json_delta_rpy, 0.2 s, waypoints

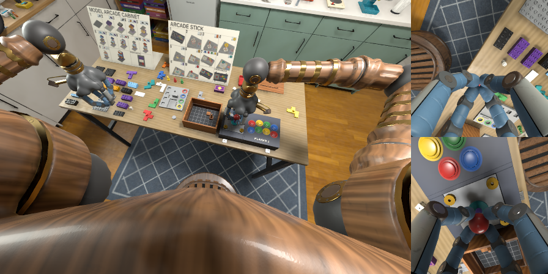R 485 -107 911, 0 0 -100, -26 96 0, 27, tips 0 -24 178, 23 0 178, 1 23 178, -25 1 178. L 454 519 988, 0 0 -100, 35 94 0, 5, tips 0 12 178, 13 0 177, 0 -12 178, -11 0 178. Base. Camera 85 18 1519, 41 4 -91, 11 -99 1

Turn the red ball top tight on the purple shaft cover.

{"right": {"position": {"x": 2.2, "y": -2.0, "z": 1.6}, "rotation": {"roll": -0.3, "pitch": -0.7, "yaw": -24.0}, "grip": 0.06, "thumb": {"thumb_x": 0.0, "thumb_y": 17.2, "thumb_z": -9.8}, "index": {"index_x": -26.7, "index_y": 0.7, "index_z": -17.0}, "middle": {"middle_x": -0.3, "middle_y": -27.2, "middle_z": -16.4}, "ring": {"ring_x": 27.7, "ring_y": -2.3, "ring_z": -16.8}}, "left": {"position": {"x": -0.2, "y": -0.2, "z": -0.1}, "grip": 0.00, "thumb": {"thumb_x": 0.0, "thumb_y": -2.2, "thumb_z": -1.5}, "index": {"index_x": -2.3, "index_y": -0.1, "index_z": -0.4}, "middle": {"middle_x": 0.1, "middle_y": 2.9, "middle_z": -1.4}, "ring": {"ring_x": 3.0, "ring_y": 0.2, "ring_z": -1.6}}, "base": {"forward": 0.1, "left": -0.1, "turn_left": 0.0}}
